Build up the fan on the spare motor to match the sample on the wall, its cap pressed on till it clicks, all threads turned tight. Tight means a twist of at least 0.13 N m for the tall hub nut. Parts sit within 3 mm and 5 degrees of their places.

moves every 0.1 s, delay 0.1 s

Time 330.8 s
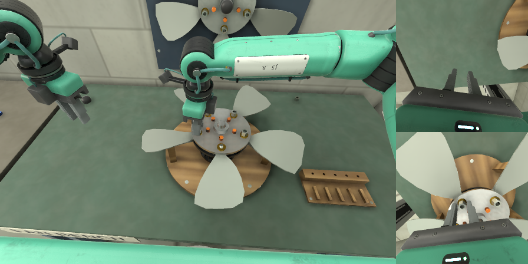C550 R497602339500600500505500600024e590541327 L422583333500600500594500465027e345547284 E503550

R501500499500440500500e499505501
R501499499500439500500
R501499498500439500500
R501499498500439500500
R501500499500440500500
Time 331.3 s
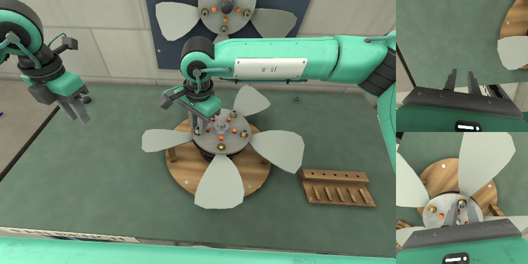C550 R497602339500600500414500551024e590544327 L422584333500600500594500465027e345547284 E503550

R501499500500439500500e497504501
R501499499500439499500
R501499498500439499500
R501499498500440500500
R501500499500443500476e501502500
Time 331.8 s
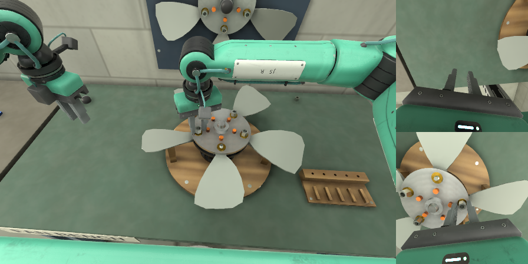C550 R497602339501600500415501447024e590547328 L422583333500600500594500465027e346547284 E503550

R501500500500464500500
R501499499500486500500
hold
R501499499500504500500
R501499499500524500500
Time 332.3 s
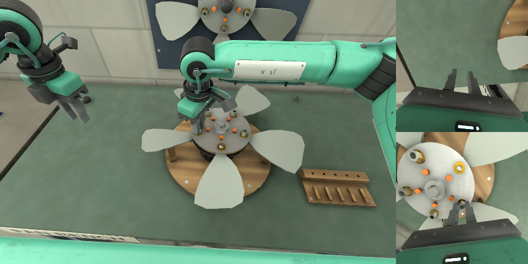C550 R497602339501600501445501417016e590546327 L422583333500600500594500465027e345547284 E503550

R501499499500546500500
R501499499500558500500
R501499499500560500500
R501498499501561500500
R501498499501561500500
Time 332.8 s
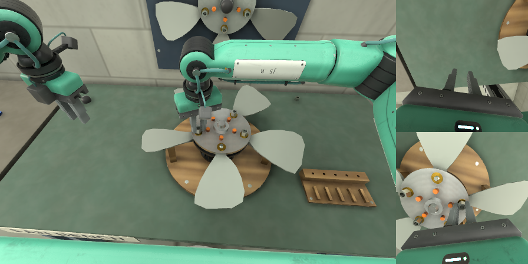C550 R497602339501600500401501489016e590545327 L422583333500600500594500465027e346547284 E503550

R501498499501561500500
R501498499501561500500e501492499
R501498499501561500500
R501498499501560500500
R501498499500561501500
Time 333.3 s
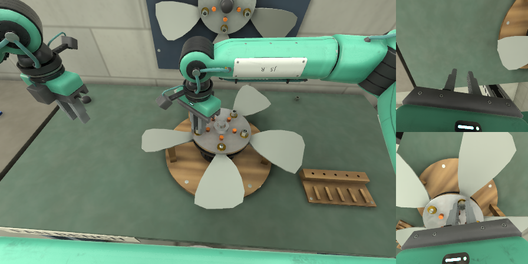C550 R497602339501600500444500583016e590542327 L422583333500600500594500465027e346547284 E503550

R501498499501561501500
R501498499501561500500
R501498499500560500500
R501498499500560500500e499491499
R501498499500561500500
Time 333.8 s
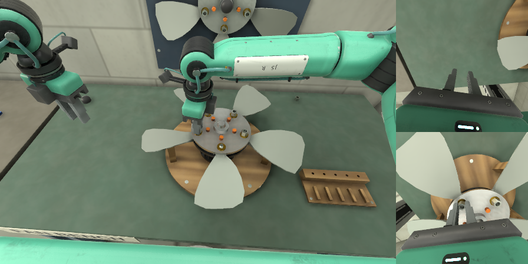C550 R497602339500600500548500588016e590539326 L422583333500600500594500465027e345547284 E503550

R501498498500561500500
R501498498500561500500
R501498498501560500500
R501498498501561500500
R501498498500561500500e498488498
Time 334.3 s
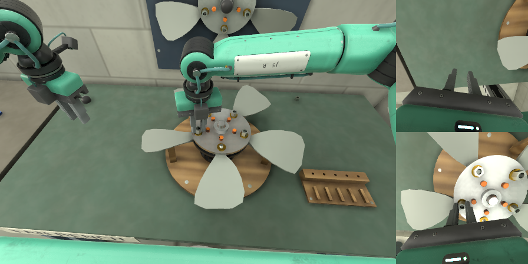C550 R497602339500600501600500498016e589535326 L422583333500600500594500465027e345547284 E503550

R501497498500560500500
R501497498500561500500
R501497498500557500500
R500497498500536500500
hold
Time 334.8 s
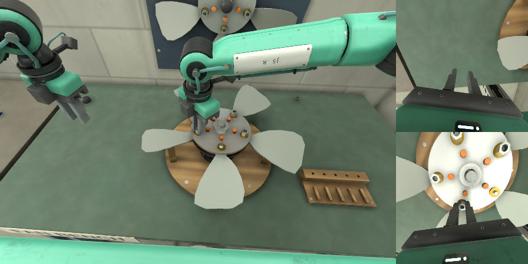C550 R497602339501600501550500413016e588529325 L422583333500600500594500465027e345547283 E503550

R500497499500503500500
hold
hold
R500497499500499500510
R500497499500499500508
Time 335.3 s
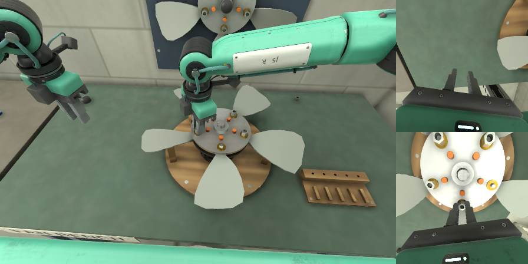C550 R497602339501600501544500410018e588529325 L422583333500600500594500465027e345547284 E503550

hold
hold
R502500499500496501500
R502500498500476500500
R501499498500454500500
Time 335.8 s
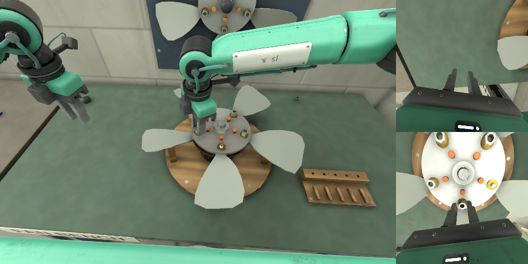C550 R497602339500600501549500413024e588530325 L422583333500600500594500465027e346547284 E503550

R501499499500441500500
R501499500500440500500
R501500499500439500500e501508502
R501499499500440500500
R501499498500439500500
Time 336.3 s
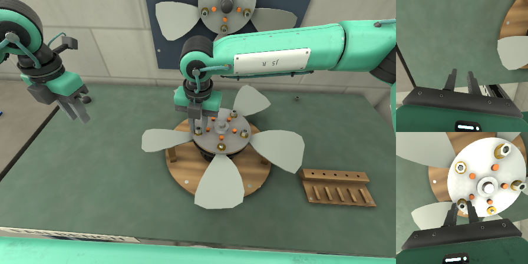C550 R497602339500600500600500499024e589535326 L422584333500600500594500465027e345547284 E503550

R501500499500439500500
R501499499500439500500
R501499499500439500500e501507501
R501499499500440500500
R501499499500440500500
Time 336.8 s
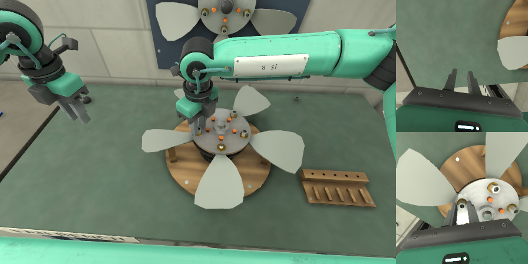C550 R497602339500600500547499588024e589540327 L422584333500600500594500465027e345547284 E503550

R501499499500440500500
R501500499500440500500e499506501
R501500499499439500500
R501499499499439500500
R501499499500439500500
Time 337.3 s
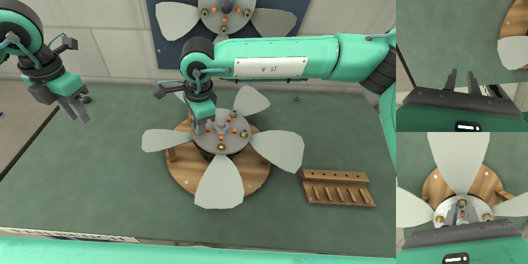C550 R497602339501600500444500583024e590543327 L422584333500600500594500465027e345547284 E503550

R501499499500439500500e499506501
R501499498500439500500
R501499499500440500500
R501500499500440500500e498504501
R501500499500439500500
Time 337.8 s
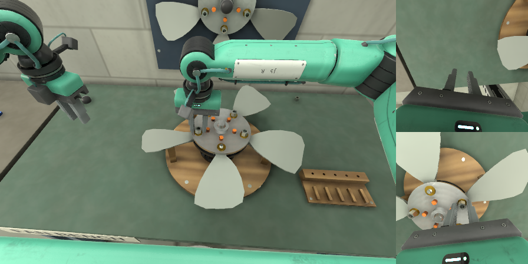C550 R497602339500600500401500489024e590546327 L422583333500600500594500465027e345547284 E503550

R501499498500439500500
R501499499500444499476
R501499499500464500500
R501499499500486500500
hold
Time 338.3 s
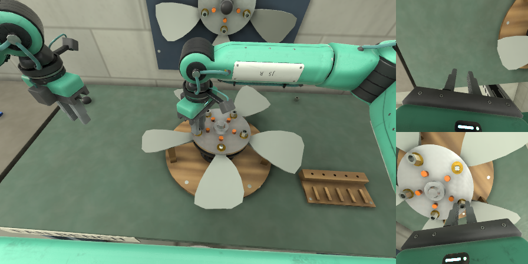C550 R497602339500600500445501417016e590548328 L422584333500600500594500465027e345547284 E503550

R501499499500504500500
R501499499500525500500
R501499499500547500500e498496500
R501499499501559500500
R501499499501562500500
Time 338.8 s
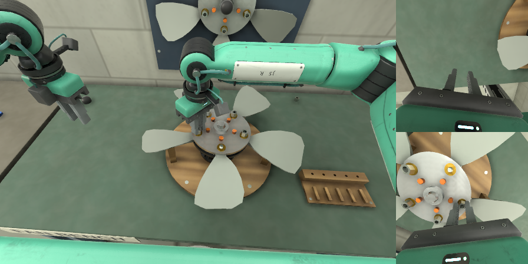C550 R497602339501600500414501448016e590546328 L422584333500600500594500465027e345547284 E503550

R501499499500562500500
R501499499500562500500e501493499
R501499499501561500500
R501499499501562500500
R501499499501561501500
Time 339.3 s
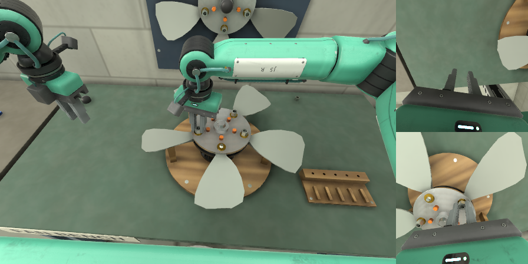C550 R497601339501600500416501554016e590543327 L422583333500600500594500465027e346547284 E503550

R501499499501561501500
R501499499501562500500
R501499499500562500500
R501499499501562500500
R501498499501562500500e499490499
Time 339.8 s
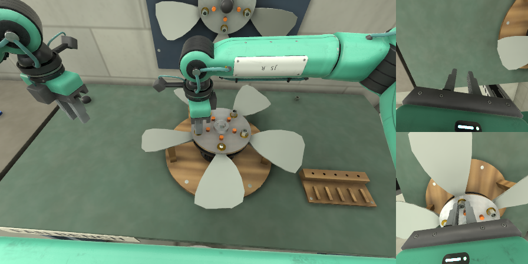C550 R497602339500600500511500599016e590540327 L422583333500600500594500465027e346547284 E503550

R501498499501562500500
R501498499501562500500
R501498499501561500500
R501498499501562500500
R501498499501562500500
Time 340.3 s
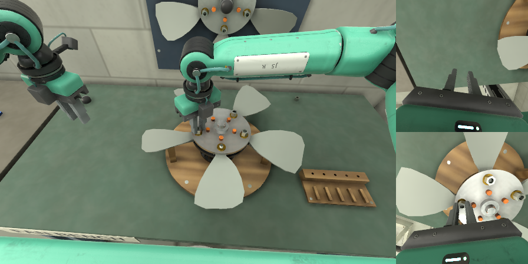C550 R497602339500600500594500535016e589537326 L422583333500600500594500465027e345547284 E503550

R501498499501562500500e499488498
R501498499501562500500
R501498499500560500500
R501498499500550500500
R501498499500538500500
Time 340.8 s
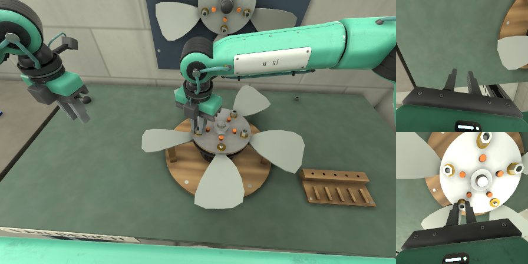C550 R497602339500600501575500433016e588532325 L422583333500600500594500465027e345547284 E503550

R501498499500528500500
R501498499500520500500
R501498499500511500500
R501498499500505500500
hold
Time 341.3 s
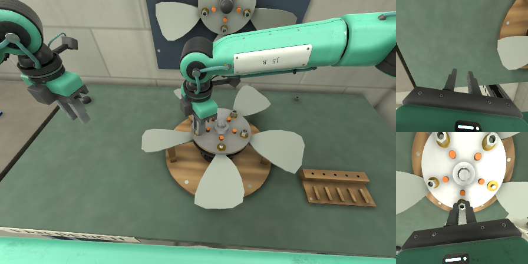C550 R497602339500600500546500411016e588531325 L422583333500600500594500465027e345547284 E503550

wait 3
R500497499
hold
hold
R500497499501508500500
R500497499501513500500
R500497499500511500500
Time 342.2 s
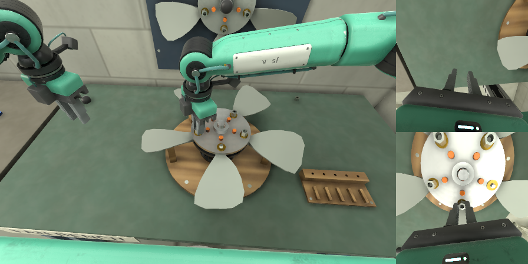C550 R497602339501600501540500409016e588530325 L422583333500600500594500465027e345547284 E503550

hold
hold
R501497499501502501510
hold
hold
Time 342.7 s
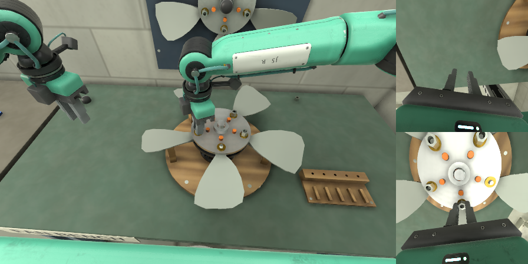C550 R497602339500600501535501406027e588529325 L422583333500600500594500465027e345547284 E503550

hold
R501498499
R501490499
R504482500500500500504
R519482510500502500500
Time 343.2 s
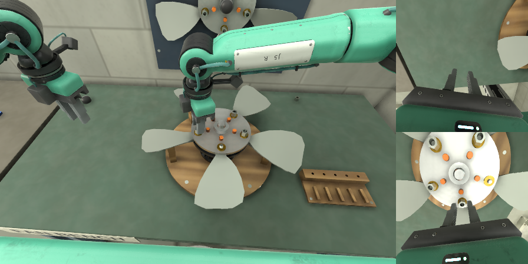C550 R497598339500600501534501406028e589528324 L422584333500600500594500465027e346547284 E503550

R536487521500504500500
R546493528499505500500
R548497529500505500500
R547499529500505500500
R546500528500505500500e527504487
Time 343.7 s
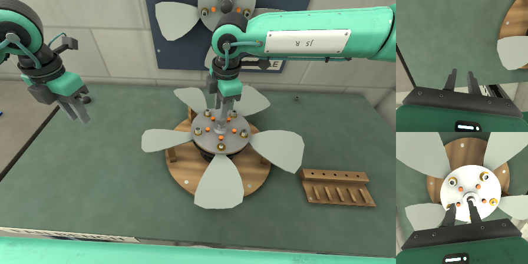C550 R518595353500600501526500403031e605529318 L422583333500600500594500465027e345547284 E503550

R546500528500505500500
R547499528501505500500
R547500529501505500500
R547501529500505500500
R547500529500505500500
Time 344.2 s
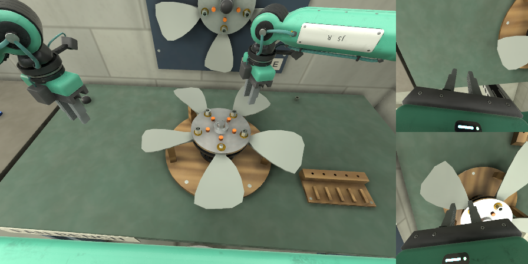C550 R542595369500600500517500401031e617532311 L422583333500600500594500465027e345547284 E503550

R547500529500505500500
R546501528501505500500
R546503528501505500500
R546506528501505499500
R545511528500505499500e501506500
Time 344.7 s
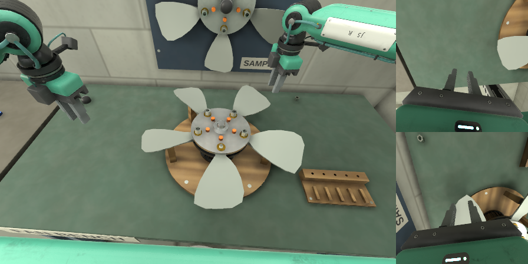C550 R566597384500600500508500400031e622536308 L422583333500600500594500465027e345547284 E503550

R544517527500505500500
R542521526501505500500
R541524526501505500500
R540526525501504499500
R540527525501504499500
